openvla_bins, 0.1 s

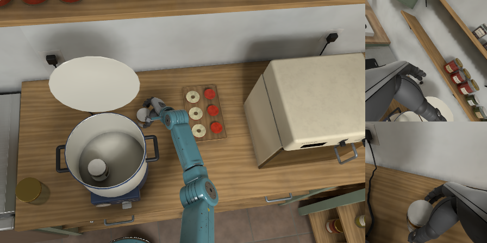R -149 -26 1272, -58 40 71, -2 -88 47, 82, tips 15 -1 124, 21 95 125, 4 97 126. L -424 21 536, 57 -64 52, 80 30 -51, 96, tips 15 12 123, 21 -106 124, 4 -106 125. Camera 1240, 8 -38 -92

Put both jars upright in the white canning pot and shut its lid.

128 129 128 128 128 128 207 128 129 128 128 129 128 128 129 128 128 128 128 128 128 128 255 128 128 128 128 128 128 128 128 128
